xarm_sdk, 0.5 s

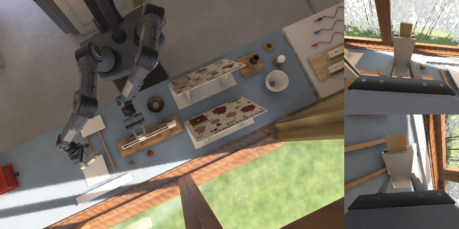R 485 -577 95, 54 -7 -84, 77 -34 53, 50. L 551 -216 179, 91 -15 -38, -16 -99 0, 39. Base. Camera 704 -101 1520, -12 7 -99, 56 83 0
right.set_servo_cartesian([484.9, -577.1, 95.1, 147.6, -7.7, 71.0])
right.set_gripper_position(384)
left.set_servo_cartesian([550.6, -216.2, 178.8, 179.6, -67.6, -8.7])
left.set_gripper_position(305)
base.move(0.0, 0.0, 0.0)

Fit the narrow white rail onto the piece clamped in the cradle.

right.set_servo_cartesian([485.0, -576.7, 95.3, 147.5, -7.6, 70.9])
right.set_gripper_position(306)
left.set_servo_cartesian([551.0, -215.5, 167.8, 180.2, -67.8, -9.3])
left.set_gripper_position(229)
